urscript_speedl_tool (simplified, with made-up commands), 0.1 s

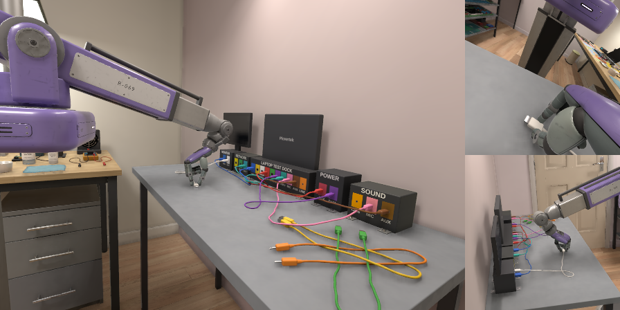R -123 234 881, 8 99 -15, -94 2 -34, 0, tips 15 36 122, 16 62 122, 7 33 79, -8 30 71, -17 30 62. Base. Camera 248, 1 14 99, 100 -5 0

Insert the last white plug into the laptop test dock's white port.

speedl(in_tool([0.001, 0.001, -0.028, 0.01, -0.04, 0.04]), a=5)
rq_move(255)
set_thumb([-0.002, -0.012, 0.004])
set_index([0.000, 0.000, 0.000])
set_middle([-0.002, -0.002, -0.011])
set_ring([0.000, -0.003, -0.011])
set_little([0.000, 0.000, 0.000])
set_base([0.000, 0.000, 0.00])
